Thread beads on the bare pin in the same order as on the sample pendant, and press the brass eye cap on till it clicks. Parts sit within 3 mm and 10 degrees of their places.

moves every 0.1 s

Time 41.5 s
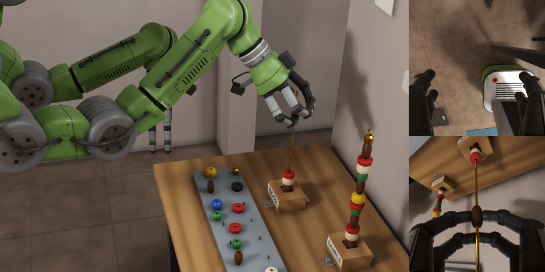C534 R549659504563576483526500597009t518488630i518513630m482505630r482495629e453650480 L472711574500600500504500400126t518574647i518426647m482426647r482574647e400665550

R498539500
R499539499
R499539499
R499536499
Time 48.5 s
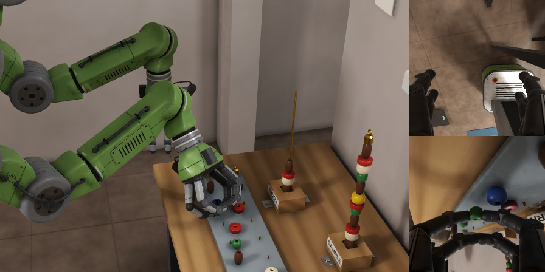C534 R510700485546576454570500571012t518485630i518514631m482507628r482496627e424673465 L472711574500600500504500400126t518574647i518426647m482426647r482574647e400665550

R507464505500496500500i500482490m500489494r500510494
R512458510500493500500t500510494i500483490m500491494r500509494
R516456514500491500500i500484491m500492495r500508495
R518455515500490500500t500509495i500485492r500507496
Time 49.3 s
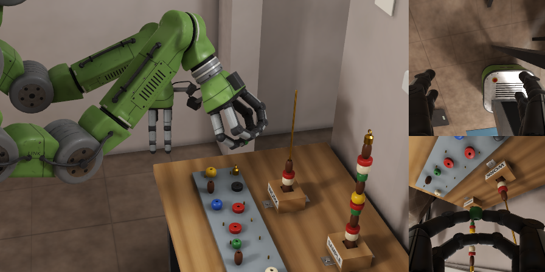C534 R525663497557575468548500588012t518485630i518514631m482507628r482496628e438659476 L472711574500600500504500400126t518574647i518426647m482426647r482574647e400665550

R517455515500489500500m500494496
R518455515500489500500
R518456515500490500500
R521460512501490499500e519469509 Le501501500
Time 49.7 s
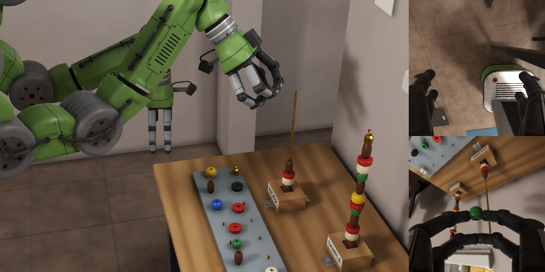C534 R533643504561576477534501594012t518485630i518514631m482507628r482496627e447647482 L472711574500600500504500400126t518574647i518426647m482426647r482574647e400665550

R524465509501491499500
R527477503501494499500
R529489497500496500500
R525497494
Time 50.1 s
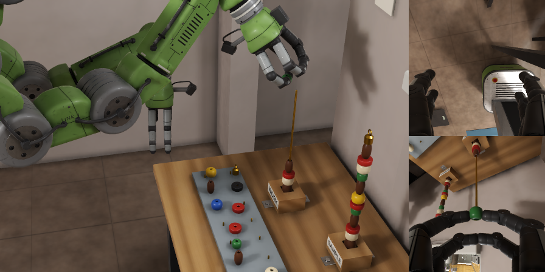C534 R546635506563576482526501597012t518485630i518514631m482507628r482496627e456637484 L472711574500600500504500400126t518574647i518426647m482426647r482574647e400666550

R518501494
R509501496
R501500498501500499500
hold
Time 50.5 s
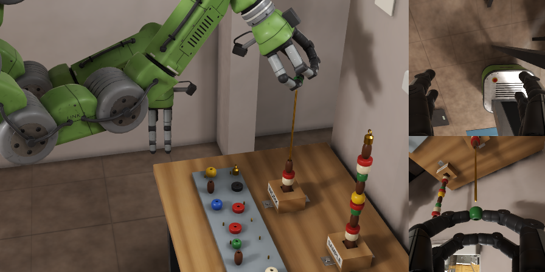C534 R550636505563576483526500597012t518485630i518514631m482507628r482496627e459636484 L472711574500600500504500400126t518574647i518426647m482426647r482574647e400665550

hold
R500504499 Le502506501
R500508499
R499508499
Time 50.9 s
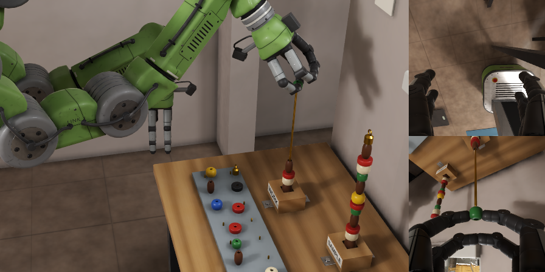C534 R550638505563576483526500597012t518485630i518514631m482507628r482496627e459638483 L472711574500600500504500400126t518574647i518426647m482426647r482574647e401667550

R498506499
R498504499
hold
hold
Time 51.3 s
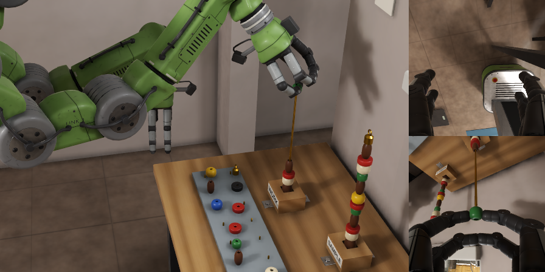C534 R550639505563576483526500597012t518485630i518514631m482507628r482496627e458639483 L472711574500600500504500400126t518574647i518426647m482426647r482574647e401667550

R499508499
R499517499
R499528499
R499535499
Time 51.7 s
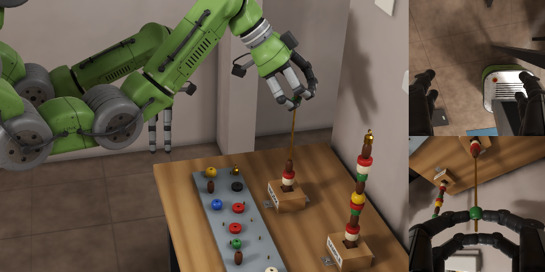C534 R550649505563576483526500597012t518485630i518514631m482507628r482496627e457644482 L472711574500600500504500400126t518574647i518426647m482426647r482574647e401667550

R499540499
R499540499
R499540499
R498540499
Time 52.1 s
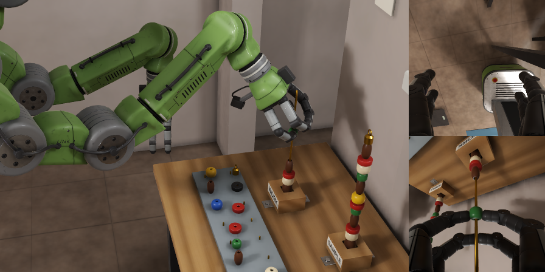C534 R550667505563576483526500596012t518485630i518514631m482507628r482496627e452653479 L472711574500600500504500400126t518574647i518426647m482426647r482574647e401667550

R498537499
R499531499
R499521499
R499512499
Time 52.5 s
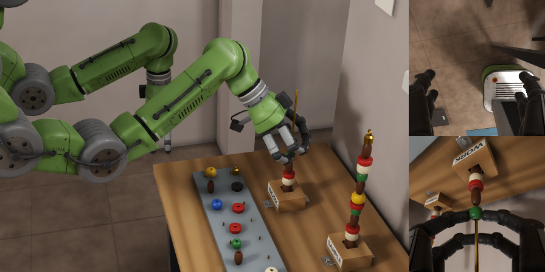C534 R550679504563576483526500596012t518485630i518514631m482507628r482496627e449659477 L472711574500600500504500400126t518574647i518426647m482426647r482574647e401667550

R499505500
hold
hold
hold
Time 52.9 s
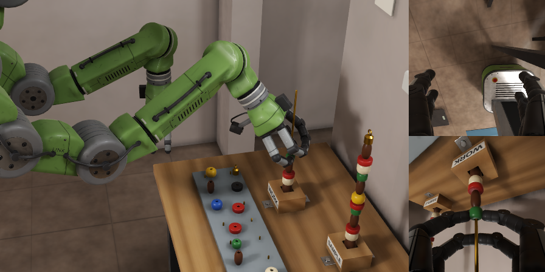C534 R550680505563576483526500597012t518485630i518514631m482507628r482496627e449660477 L472711574500600500504500400126t518574647i518426647m482426647r482574647e401667550

Rt500505497i500492496m500496498r500503498
Rt500500499i500499500m500499500r500501500
Rt500499500i500501500m500501500r500499500
Rt500499500i500501500m500502500r500499500
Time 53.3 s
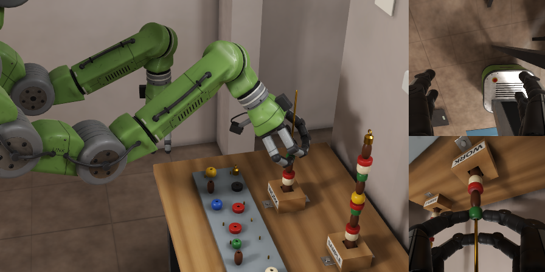C534 R550680505563576483526500597016t518483631i518516631m482508628r482495628e449660477 L472711574500600500504500400126t518574647i518426647m482426647r482574647e401667550

R499500499t500498500i500502500m500502500r500498500
Rt500497500i500502500m500503500r500497500
Rt500492500i500508499m500510501r500487501
Rt500492501i500509499m500513501r500484502
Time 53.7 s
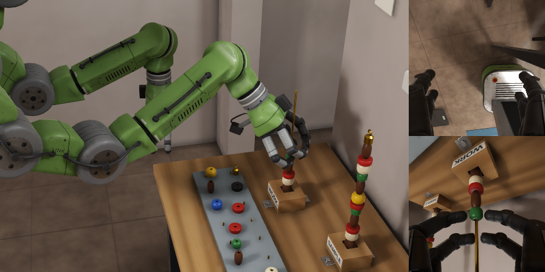C534 R550680505563576483526500597027t518477631i518520631m482515629r482487629e449660477 L472711574500600500504500400126t518574647i518426647m482426647r482574647e401667550

Rt500495500i500506499m500512501r500486502
Rt500499500i500503500m500507501
Rr500496501
hold
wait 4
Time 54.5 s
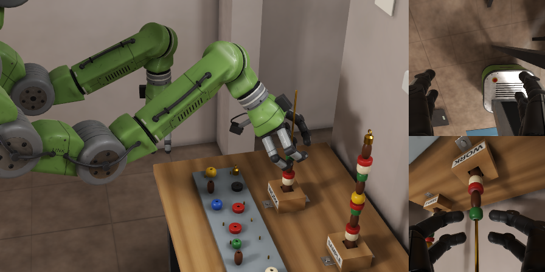C534 R549680505563576483526500597034t518475631i518525631m482524630r482476631e449660477 L472711574500600500504500400126t518574647i518426647m482426647r482574647e401667550

R491499501
R482499504
R470500505
R460503502500502500500
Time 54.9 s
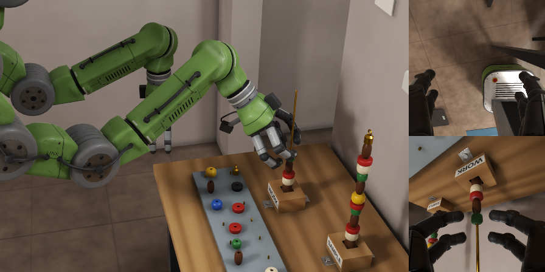C534 R542680506563576483526500597034t518475631i518525631m482524630r482476631e444663476 L472711574500600500504500400126t518574647i518426647m482426647r482574647e401667550

R461509488500507500500
R467516472500511500500
R475521461499513500500
R480523456499514500500
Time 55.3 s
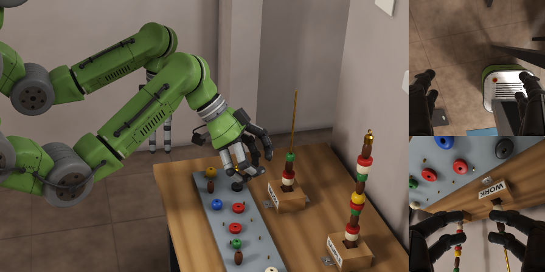C534 R528686496561575475538500592034t518475631i518525631m482524630r482476631e432669470 L472711574500600500504500400126t518574647i518426647m482426647r482574647e401667550

R482522456500515501500
R483520460500513501500
R487515470499510500500
R491510480499507500500
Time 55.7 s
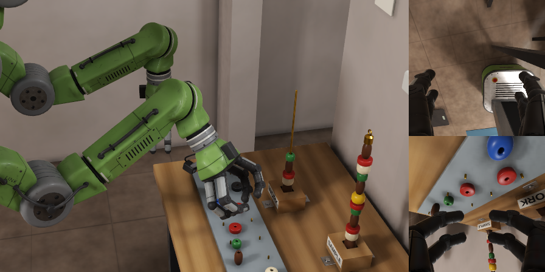C534 R521695479555576464555500584034t518475631i518525631m482524630r482476631e425673463 L472711574500600500504500400126t518574647i518426647m482426647r482574647e401667550

R495505490
hold
R499499499500501500500
hold
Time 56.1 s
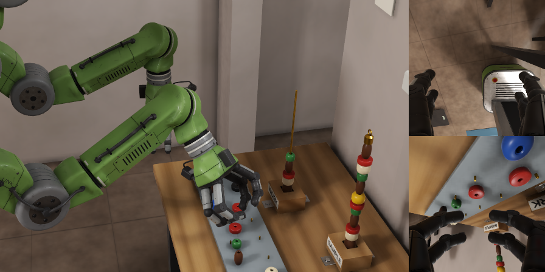C534 R520696477554576462557500582034t518475631i518525631m482524630r482476631e424674462 L472711574500600500504500400126t518574647i518426647m482426647r482574647e401667550

hold
R500506500
R500512501
R500517500
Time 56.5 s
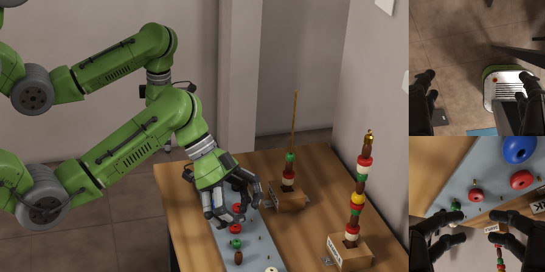C534 R520699477553576462558500582034t518475631i518525631m482524630r482476631e424674462 L472711574500600500504500400126t518574647i518426647m482426647r482574647e401667550

R499519500
R499516500
R499510500
R499505499
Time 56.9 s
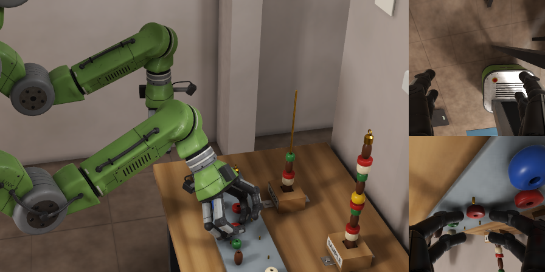C534 R520705477553576462558500582034t518475631i518525631m482524630r482476631e423676461 L472711574500600500504500400126t518574647i518426647m482426647r482574647e401667550

hold
hold
Rt500507500i500494500m500495500r500506500
Rt500512500i500489500m500489500r500511500
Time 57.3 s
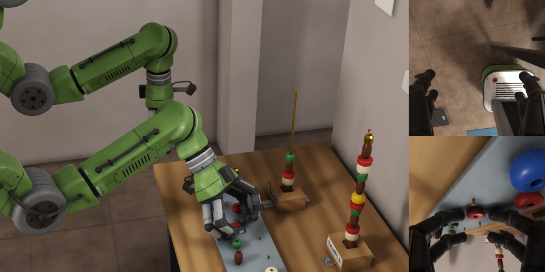C534 R520706477554576462558500582028t518479631i518523631m482522630r482478631e423676461 L472711574500600500504500400126t518574647i518426647m482426647r482574647e401667550

Rt500504498i500495498m500496498r500504498
Rt500506496i500489494m500490495r500510494
Rt500510493i500483489m500486491r500514490
Rt500508496i500488494m500491495r500509495
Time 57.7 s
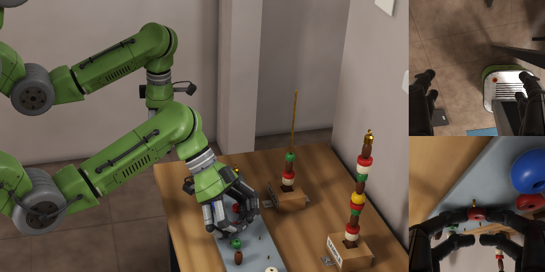C534 R520706477553576462558500582020t518483629i518519628m482508624r482492623e423676461 L472711574500600500504500400126t518574647i518426647m482426647r482574647e401667550

R499496500t500503499i500495499m500502502r500498502
R499489500m500506504r500494505
R500479502500499500500
R502468505500498500500t500508497i500490497m500497500r500503500
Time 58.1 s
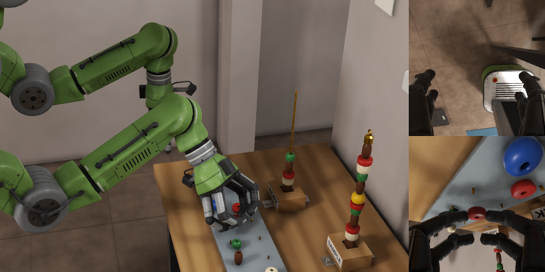C534 R520700477554576463557500582021t518482630i518519629m482512627r482488627e423675461 L472711574500600500504500400126t518574647i518426647m482426647r482574647e401667550

R506460510500497500500
R509457516500495500500t500509497i500488496m500495499r500505498
R511456520500493500500t500507498i500489496m500499500r500502500
R512455521500493500500r500500501
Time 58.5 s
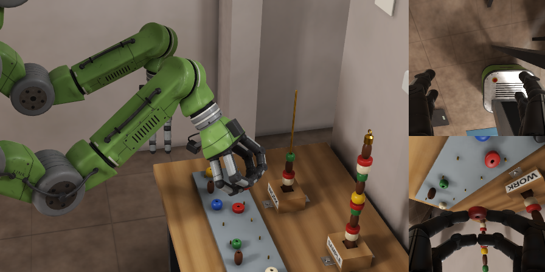C534 R525681485557576468549500587020t518483631i518519631m482508626r482492626e430670467 L472711574500600500504500400126t518574647i518426647m482426647r482574647e401667550

R511455521500493500500t500506497m500502501r500498501
R511455521500493500500i500490496
R511455520500493500500t500505497i500491497m500502501r500498501
R511455520500493500500m500502501r500498501
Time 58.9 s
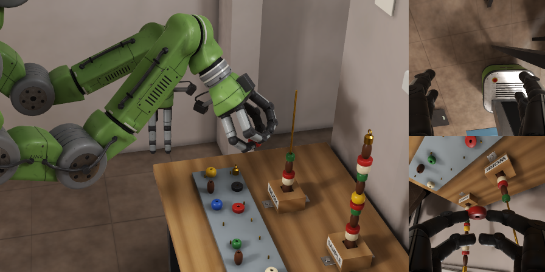C534 R530661495560576473540501592020t518483631i518520631m482510627r482490627e440660474 L472711574500600500504500400126t518574647i518426647m482426647r482574647e401667550

R511455521500493499500i500492497
R511455521501493499500
R513457519501493500500
R516461516500493500500
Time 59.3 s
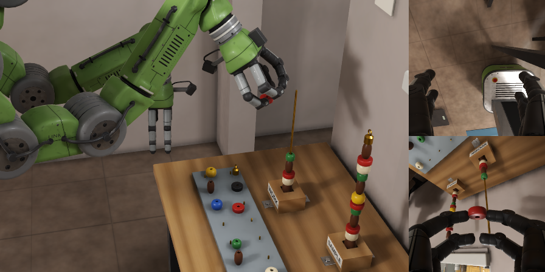C534 R536642504562576480530500595020t518483631i518520631m482511628r482489628e449648482 L472711574500600500504500400126t518574647i518426647m482426647r482574647e401667550

R521469510500495500500i500490496m500499500r500501500e519472508 Le501501500
R527482503501497500500t500507497i500488495m500498499r500503499e520480503
R527492497501498499500t500508496i500487494m500496498r500504498e518489500
R521499494t500509495i500486493m500495497r500504497e513496498
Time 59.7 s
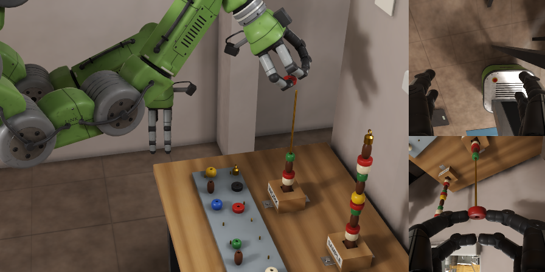C534 R547636506563576482526500596020t518483631i518519631m482508626r482492627e457638484 L472711574500600500504500400126t518574647i518426647m482426647r482574647e401668550

R513501495i500485493r500504498e508499498 Le501497501
R505501497t500510495i500485492m500497499r500503498e504501498
Rt500507497i500489495m500502501r500498501e501501499
R498500499t500504498i500493497m500505503r500495503
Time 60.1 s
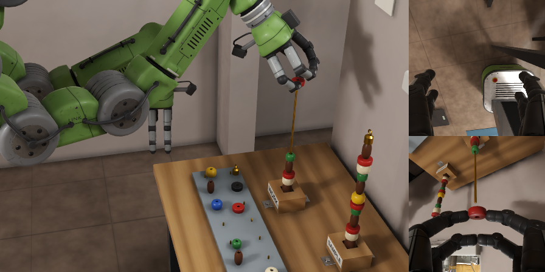C534 R549636505563576483526500596020t518483631i518519631m482508626r482493626e459637484 L472711574500600500504500400126t518574647i518426647m482426647r482574647e401667550

Rm500505503r500495503
Rm500504502r500496502
R499500499
R499503498
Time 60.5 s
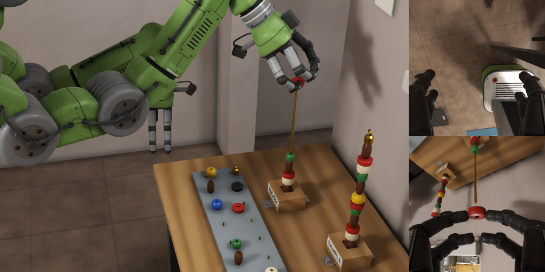C534 R549636505563576483526500597020t518483631i518519631m482512629r482488629e459638484 L472711574500600500504500400126t518574647i518426647m482426647r482574647e401667550

R499506497t500505497i500492496m500499499r500501499
R499507497t500506497i500491496r500502499
R499505498m500498499
R499504499i500490496m500498499r500502499
